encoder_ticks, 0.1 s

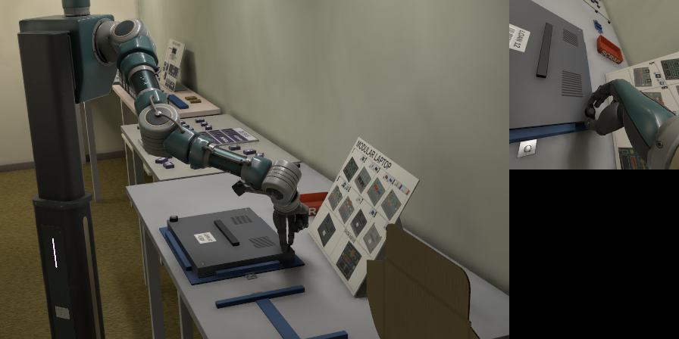R joints -51 33 74 50 99 -86 -109, -58 -638 51, 3 1 -100, 97 24 3, 29, tips 15 25 125, 24 69 125, 6 69 125, -10 40 66, -22 39 60. Torso joints 813. Base. Camera -1531 -1275 704, 86 42 -28, 42 -91 -4
1466,2426,2886,2612,3171,1072,808,29,15,25,125,24,69,125,6,69,125,-10,40,66,-22,39,60,813,0,0,2048

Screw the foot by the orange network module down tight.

1468,2426,2884,2608,3170,1073,805,19,15,31,125,24,64,125,6,65,125,-10,40,66,-21,39,60,813,0,0,2048
